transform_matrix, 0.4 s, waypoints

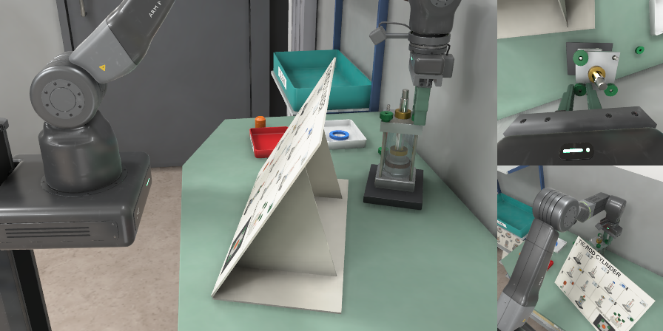R 703 -29 176, 0 0 -100, 21 98 0, 22. Base. Camera 373 -956 531, 1 90 -44, 100 -2 -2
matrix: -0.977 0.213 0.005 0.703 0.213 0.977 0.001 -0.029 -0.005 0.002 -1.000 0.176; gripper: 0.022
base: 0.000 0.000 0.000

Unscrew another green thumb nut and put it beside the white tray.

matrix: -0.725 -0.688 0.001 0.702 -0.688 0.725 0.005 -0.029 -0.005 0.003 -1.000 0.176; gripper: 0.000
